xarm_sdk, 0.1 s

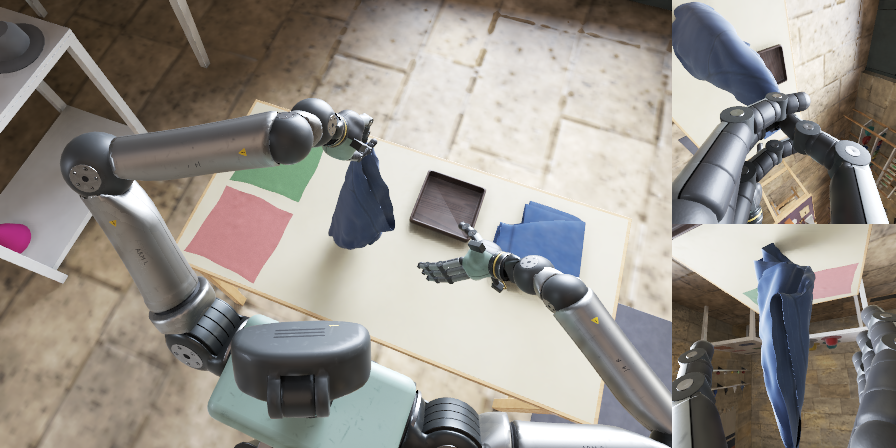R 468 -145 441, 22 68 -69, -95 31 0, 126, tips 0 -75 145, 23 74 147, 0 74 147, -23 74 147. L 542 105 660, 50 -18 -85, 81 -24 53, 0, tips 0 5 141, 23 12 141, 0 -8 150, -23 12 141. Base. Camera 67 -65 1443, 34 17 -93, 38 -92 -3
right.set_servo_cartesian([467.6, -144.9, 441.0, -179.8, 46.0, -107.6])
right.set_gripper_position(850)
right.move_thumb(0.0, -75.3, 145.1)
right.move_index(23.0, 73.6, 146.7)
right.move_middle(0.0, 73.6, 146.7)
right.move_ring(-23.0, 73.6, 146.7)
left.set_servo_cartesian([542.0, 105.2, 660.1, 147.8, 1.6, 72.6])
left.set_gripper_position(0)
left.move_thumb(0.0, 5.5, 141.3)
left.move_index(23.0, 11.5, 140.6)
left.move_middle(0.0, -8.4, 149.6)
left.move_ring(-23.0, 11.8, 140.8)
base.move(0.0, 0.0, 0.0)

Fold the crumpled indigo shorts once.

right.set_servo_cartesian([467.5, -145.0, 441.0, -179.8, 46.1, -107.6])
left.set_servo_cartesian([541.7, 105.1, 660.9, 147.8, 1.5, 72.6])
left.move_thumb(0.0, -6.4, 134.1)
left.move_index(23.0, 11.5, 141.1)
left.move_middle(0.0, 12.7, 139.5)
left.move_ring(-23.0, 11.0, 140.8)
base.move(0.0, -0.1, 0.0)
